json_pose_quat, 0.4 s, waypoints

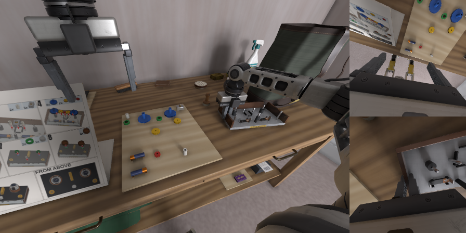R 450 -449 810, 0 0 -100, -29 -96 0, 8. L 404 2 1058, 0 0 -100, 0 -100 0, 110. Base. Head -24 38. Camera 119 -38 1176, 72 -32 -62, -41 -91 0
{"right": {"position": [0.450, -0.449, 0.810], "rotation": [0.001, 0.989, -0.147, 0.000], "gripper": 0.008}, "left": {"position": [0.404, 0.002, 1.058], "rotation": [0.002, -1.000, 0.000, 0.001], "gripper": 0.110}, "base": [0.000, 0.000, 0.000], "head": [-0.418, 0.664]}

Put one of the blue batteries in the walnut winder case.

{"right": {"position": [0.451, -0.431, 0.815], "rotation": [0.001, 0.990, -0.142, 0.000], "gripper": 0.000}, "left": {"position": [0.403, 0.005, 1.058], "rotation": [0.000, -1.000, 0.000, 0.000]}, "base": [0.000, 0.000, 0.001]}
